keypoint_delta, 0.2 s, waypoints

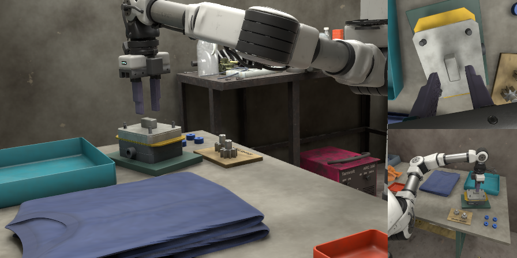R -116 195 1127, -1 100 1, 72 0 70, 36. Base. Camera 328, -1 22 98, 100 6 0

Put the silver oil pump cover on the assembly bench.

R501506501500500499500500499 B500500500
